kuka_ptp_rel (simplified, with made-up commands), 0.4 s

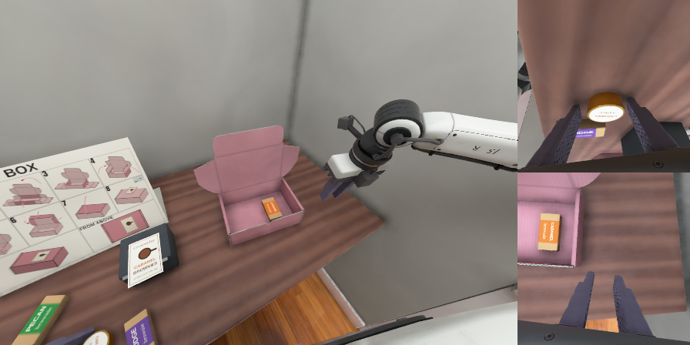R joints 95 72 -92 126 -98 81 -128, 420 -293 152, 24 3 -97, 3 -100 -2, 30. L joints 54 114 -110 131 -47 17 87, 235 323 20, 38 -52 -77, 81 59 0, 70. Torso joints 366. Base. Head -13 43. Camera 151 -19 540, 71 -16 -68, -22 -97 0

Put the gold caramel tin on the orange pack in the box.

L: PTP_REL {A1 0.35, A2 -0.05, A3 -0.26, A4 -0.15, A5 0.29, A6 0.18, A7 -0.27}
L: GRIP(63.7)
